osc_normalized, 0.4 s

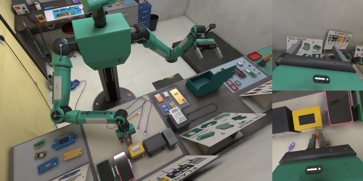R 645 -30 878, 49 5 -87, 10 -100 0, 15. L 465 521 1275, 97 -21 -13, -20 -98 7, 110. Base. Camera 892 -94 1816, -53 22 -82, 35 94 2

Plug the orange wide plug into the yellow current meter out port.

[0.041, 0.003, 0.000, 0.000, 0.000, 0.000, 1.00, -0.002, -0.001, 0.001, 0.000, 0.000, 0.000, -1.00, 0.000, 0.000, 0.000]
